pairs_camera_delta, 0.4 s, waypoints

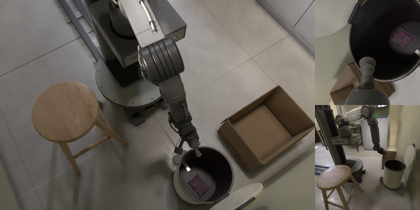R 170 205 1023, 43 82 38, -84 20 50, 40. Camera 1472, 0 -38 -92

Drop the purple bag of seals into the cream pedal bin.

position x=-18 y=-37 z=-15 rotation rx=+0.1 ry=+0.0 rz=-0.1
